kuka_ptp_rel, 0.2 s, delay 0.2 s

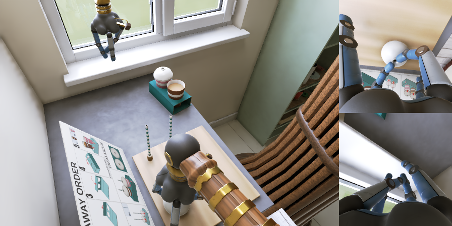R joints 40 96 -108 65 103 -76 9, 843 -376 1070, 0 0 -100, 97 24 0, 0, tips 0 27 160, 32 5 189, -1 35 190, -32 3 189. L joints 58 68 -106 112 64 -85 48, 583 236 896, 0 0 -100, -98 19 0, 14, tips 0 16 162, 134 0 168, 0 -17 162, -126 0 172. Torso joints 434. Base. Camera 630 488 1585, -4 -67 -74, -100 5 1

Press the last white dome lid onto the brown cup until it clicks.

R: PTP_REL {A1 0.03, A2 0.01, A3 0.00, A4 0.05, A5 0.00, A6 0.01, A7 0.02}
L: PTP_REL {A1 -0.03, A2 0.27, A3 0.46, A4 0.58, A5 0.38, A6 -0.51, A7 0.34}
L: GRIP(0.0)
L: SET_index({index_x -4.0, index_y 0.0, index_z 2.7})
